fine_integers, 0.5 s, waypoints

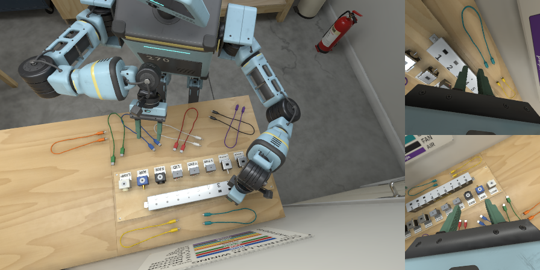R 460 -13 1126, 62 1 -79, 5 -100 3, 56. L 610 319 1005, 23 -6 -97, 84 -50 23, 22. Base. Camera 690 139 1847, -34 4 -94, -12 99 9
45952,-1290,112561,29594,835,10235,5626,60993,31921,100500,25672,14736,2514,2207,0,0,0

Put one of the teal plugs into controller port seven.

44344,7695,113909,29041,-792,11107,5626,65331,35021,95248,20074,23091,1033,2207,-21,18,0
